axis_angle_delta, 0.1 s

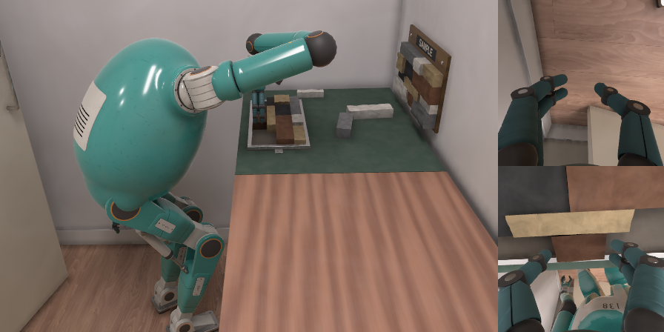R 344 -74 848, -1 -1 -100, -49 -87 1, 88, tips 0 -54 145, 12 51 147, -12 51 147. L -118 397 248, -3 7 -100, -48 -88 -5, 40, tips 0 29 146, 12 -28 147, -12 -28 147. Base. Camera -377 -1408 1484, 40 78 -49, 88 -47 -3

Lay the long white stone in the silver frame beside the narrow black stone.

right position: 0.7 -0.3 1.8; rotation: 0.00 -0.01 -1.00 3.8; gripper: 6.2; thumb: 0.0 1.6 0.1; index: 0.0 -1.1 0.0; middle: 0.0 -1.2 0.0
left position: 0.0 0.0 0.0; gripper: 4.0; thumb: 0.0 0.0 0.0; index: 0.0 0.0 0.0; middle: 0.0 0.0 0.0
base: 0.0 0.0 0.0
